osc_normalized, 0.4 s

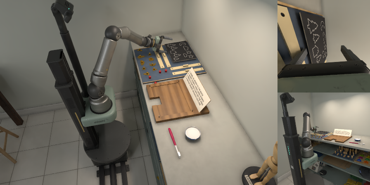R 629 354 78, 94 0 -34, 34 0 94, 110. Base. Camera 236 -1039 1010, 6 70 -71, 98 -16 -8

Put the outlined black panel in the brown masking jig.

[0.100, 0.002, -0.034, 0.000, 0.000, 0.000, -1.00, 0.000, 0.000, 0.000]
